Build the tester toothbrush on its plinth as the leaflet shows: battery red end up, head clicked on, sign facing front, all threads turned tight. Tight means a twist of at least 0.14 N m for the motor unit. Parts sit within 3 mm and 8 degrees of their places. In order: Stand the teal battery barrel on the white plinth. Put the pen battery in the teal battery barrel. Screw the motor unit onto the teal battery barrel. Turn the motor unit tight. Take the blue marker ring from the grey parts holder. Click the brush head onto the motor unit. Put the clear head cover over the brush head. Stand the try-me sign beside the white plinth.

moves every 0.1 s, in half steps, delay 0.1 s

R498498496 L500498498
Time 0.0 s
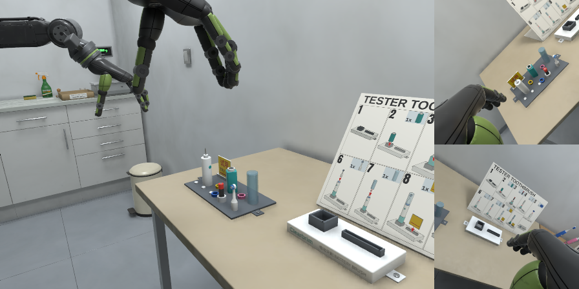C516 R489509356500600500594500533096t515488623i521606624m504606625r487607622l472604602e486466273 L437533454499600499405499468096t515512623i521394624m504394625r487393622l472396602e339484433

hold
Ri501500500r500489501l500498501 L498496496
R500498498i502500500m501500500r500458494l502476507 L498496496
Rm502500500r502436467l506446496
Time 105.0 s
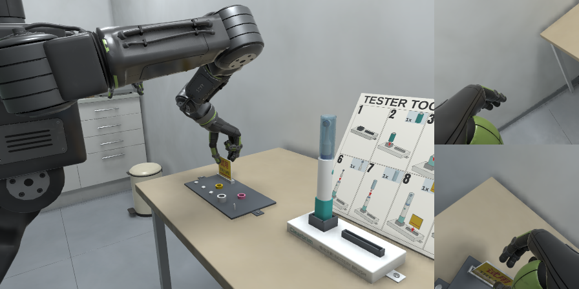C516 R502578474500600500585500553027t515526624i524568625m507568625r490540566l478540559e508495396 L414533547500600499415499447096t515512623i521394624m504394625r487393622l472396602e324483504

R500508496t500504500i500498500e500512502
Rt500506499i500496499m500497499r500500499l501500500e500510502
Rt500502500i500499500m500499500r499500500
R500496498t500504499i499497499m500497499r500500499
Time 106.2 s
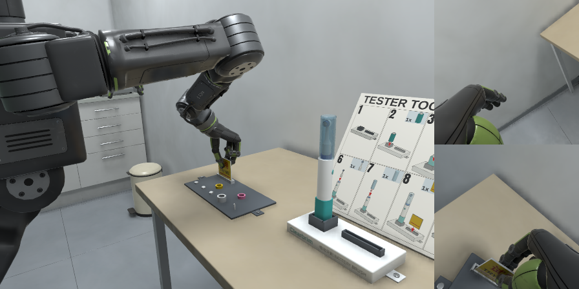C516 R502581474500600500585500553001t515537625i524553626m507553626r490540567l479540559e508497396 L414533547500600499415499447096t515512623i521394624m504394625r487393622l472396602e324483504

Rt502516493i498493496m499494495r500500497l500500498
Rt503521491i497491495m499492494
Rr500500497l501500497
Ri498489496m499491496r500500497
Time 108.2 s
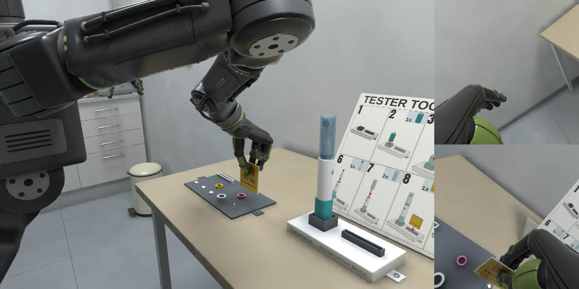C516 R517568423498600503585500553000t515539624i524552626m506552625r490543556l478542551e514490338 L414533547500600499415499447096t515512623i521394624m504394625r487393622l472396602e324483504

R535492403e445534384
R537494405502500502500e436530396
R541494409e431536403
R544496411502500502500
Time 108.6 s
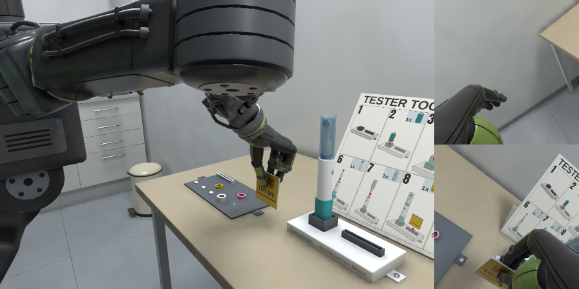C516 R525567402497600505585500553000t515539624i524552626m506552625r490543556l478542551e502497312 L414533547500600499415499447096t515512623i521394624m504394625r487393622l472396602e324483504

R545498408
R554496412502500500500
R558498418
R567500427502500500500
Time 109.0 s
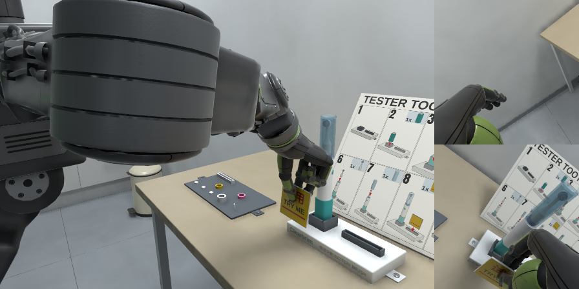C516 R536566382496600506585500553000t515539624i524552626m506552625r490543556l478542551e487504296 L414532547500600499415499447096t515512623i521394624m504394625r487393622l472396602e324483504

R574500440
R578500472500500502500i497489495
R577500504
R564504521500500500500
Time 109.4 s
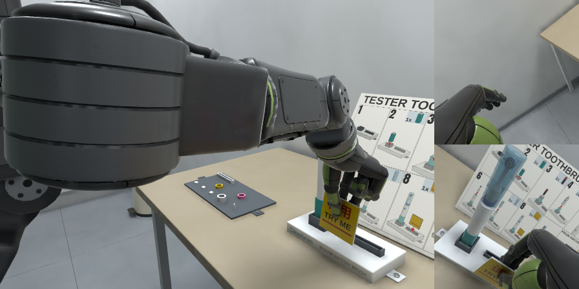C516 R551566370495600507585500552000t515539624i524552626m506552625r490543556l478542551e486505295 L414532547500600499415499447096t515512623i521394624m504394625r487393622l472396602e324483504

R548510525
R529514518e526486528
R513516509
R504506504502502498500
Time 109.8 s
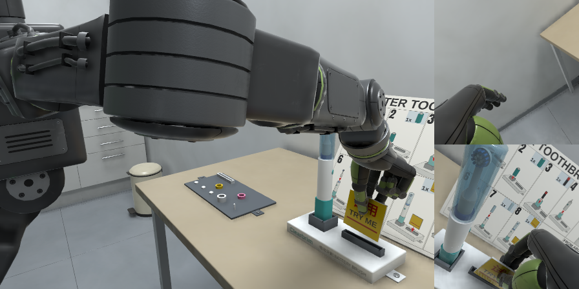C516 R562569374494600507585501553000t515539624i523552625m505552625r490543556l478542551e495501303 L414533547500600499415499447096t515512623i521394624m504394625r487393622l472396602e324483504

R500502500
hold
hold
hold
hold
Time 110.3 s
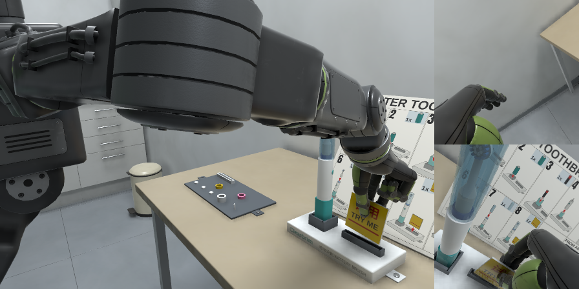C516 R563570375495600508585500552000t515539624i523552625m505552625r490543556l478542551e495501304 L414532547500600499415499447096t515512623i521394624m504394625r487393622l472396602e324483504

hold
R498498502
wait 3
R500500500502500498500
R498506500507502491500
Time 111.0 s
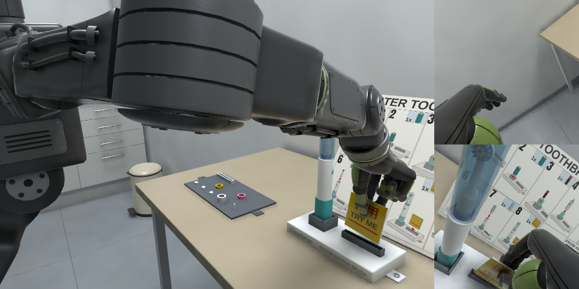C516 R563570375495600508585500552000t515539624i523552625m505552625r490543556l478542551e495501304 L414532547500600499415499447096t515512623i521394624m504394625r487393622l472396602e324483504

R496510500509504489500
R496510498
R498508498
R500508498
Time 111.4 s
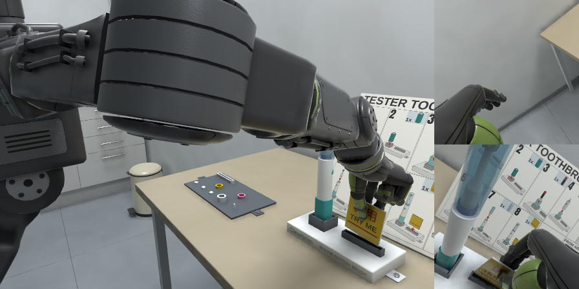C516 R563572376501599513586493550000t515539624i523552625m505552625r490543556l478542551e494502302 L414532547500600499415499447096t515512623i521394624m504394625r487393622l472396602e324483504

R502506498
R502504498498500498500
R500504500494500496500t502519493m500492496
R496504504492500495500
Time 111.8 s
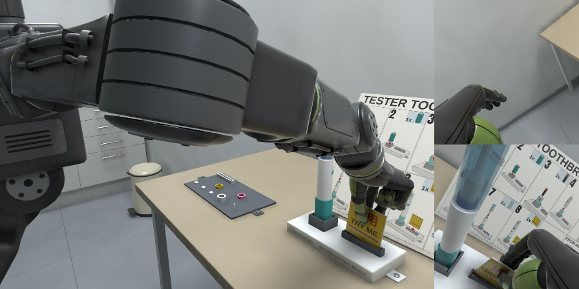C516 R563574375501599512586493550000t515539624i523552625m505552625r490543556l478542551e494503303 L414532547500600499415499447096t515512623i521394624m504394625r487393622l472396602e324483504

R494504506492500495500
R494504506492500495500
R496502504494500496500
R498500502496500498500
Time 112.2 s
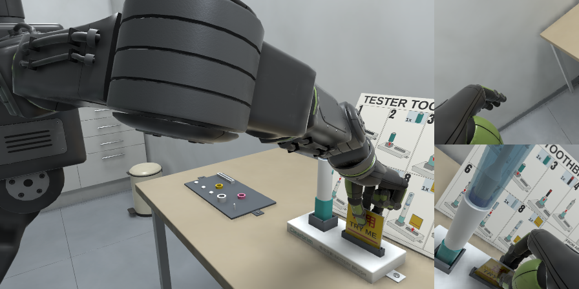C516 R562575376505600506586493551000t515539624i523552625m506552625r490543556l478542551e495502304 L414532547500600499415499447096t515512623i521394624m504394625r487393622l472396602e324483504

hold
hold
R500500500t502517494i498490496m499493497
R500502498502500502500t502513495i498491496m500495497
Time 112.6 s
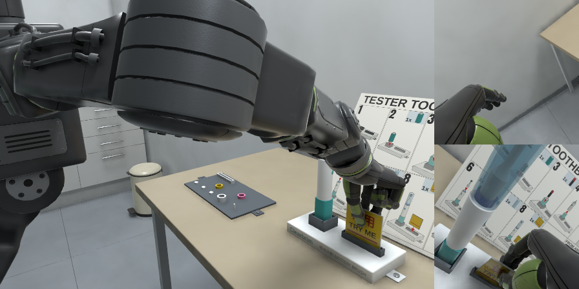C516 R562575376506600504586493551000t515539624i523552625m506552625r490543556l478542551e496502304 L414532547500600499415499447096t515512623i521394624m504394625r487393622l472396602e324483504

R500504498t501511496i498493497m500496498
R500504498t501509497
R500502500t501508498i499494498m500497499
R500502500t501507498i499495498
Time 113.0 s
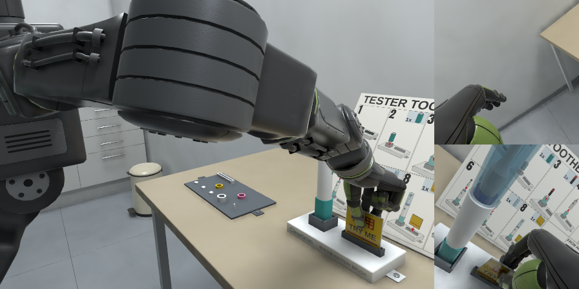C516 R562576376505600505586493551000t515539624i523552625m507553625r490543556l478542551e496503304 L414532547500600499415499447096t515512623i521394624m504394625r487393622l472396602e324483504

Rt501506498r500500501
Rm499498499l500500501
Ri499496499
Rt501506498r500499501
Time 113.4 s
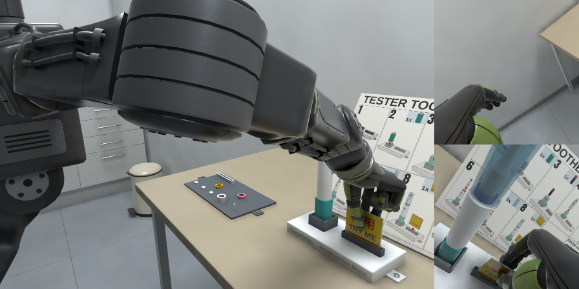C516 R562576376505600505586493551000t515538624i523552625m507553626r490543557l478542551e496503304 L414532547500600499415499447096t515512623i521394624m504394625r487393622l472396602e324483504

Rt501504499i500497499
Rt500501500i500499500m500499500r499500500
Rt500499500i500501500m500501500r500501499
Rt500497500i500504500m500503500
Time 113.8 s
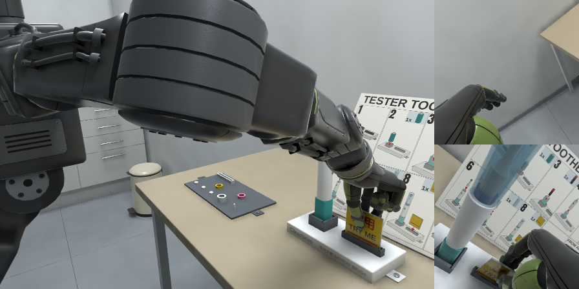C516 R562576376505600505586493551000t515538624i524552626m506553626r490542557l478542552e496503304 L414532547500600499415499447096t515512623i521394624m504394625r487393622l472396602e324483504

Rt500495500i501508501m500505500
Rt500487500i500517501m500514500r500499504l500500502
R500494500t500491500i500512500l501497503
R500482500i499507499r500499503l500499503
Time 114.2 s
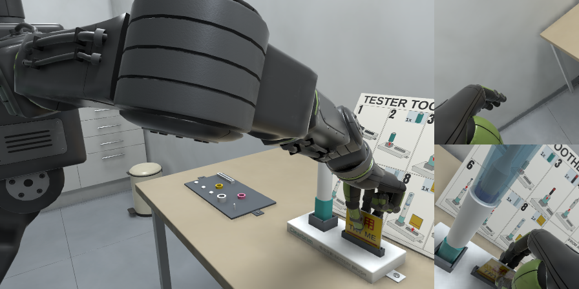C516 R562577376505600505586493551013t514532625i524560627m506559626r490543557l478542553e496503304 L414532547500600499415499447096t515512623i521394624m504394625r487393622l472396602e324483504

R500466500m500503500r500498504
R498448500r500498504l500500502
R494434494
R470436472r500500502
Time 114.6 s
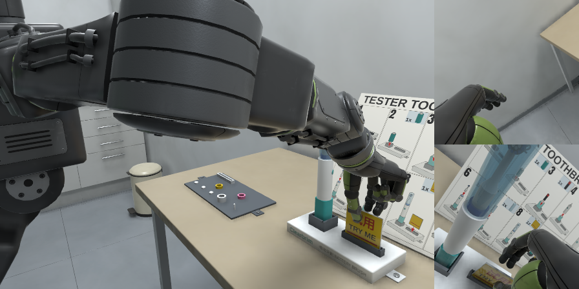C516 R563570376505600505586493551026t515526624i523567626m506568626r490540563l478540556e495502303 L414532547500600499415499447096t515512623i521394624m504394625r487393622l472396602e324483504

R448444448r500500502l501500502
R437458436
R439470440
R448478450l500500501e433536465
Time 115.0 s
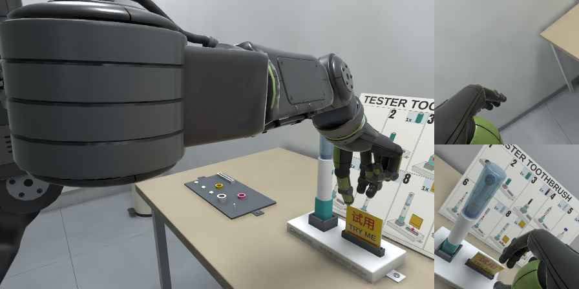C516 R553558367506600505586492551027t515526624i523567626m506568626r490540566l479540558e482506293 L414532547500600499415499447096t515512623i521394624m504394625r487393622l472396602e324483504

R459484459
R470490472l500499501
R481494481
R491496491
